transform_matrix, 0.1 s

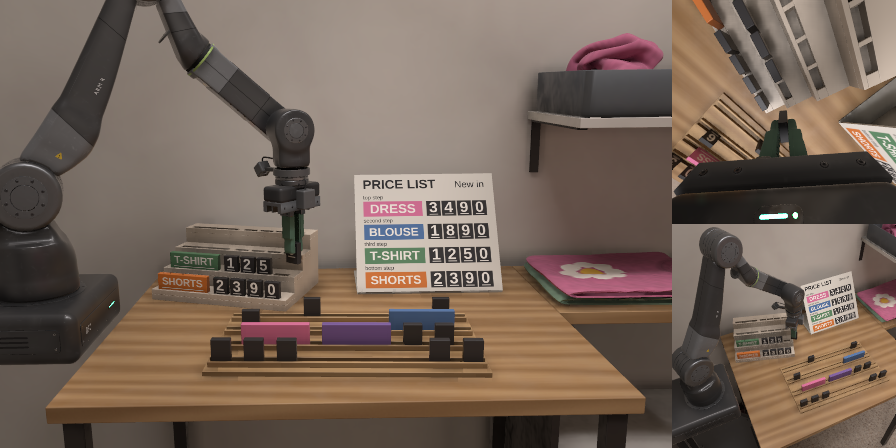R 519 93 920, 0 0 -100, 65 76 0, 11. Base. Camera 572 -1167 1225, 2 98 -20, 100 -3 -1
matrix: -0.760 0.650 0.002 0.519 0.650 0.760 -0.004 0.093 -0.004 -0.002 -1.000 0.920; gripper: 0.011
base: 0.000 0.000 0.000

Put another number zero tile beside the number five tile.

matrix: -0.894 0.447 0.001 0.509 0.447 0.894 0.002 0.108 0.000 0.002 -1.000 0.916; gripper: 0.000
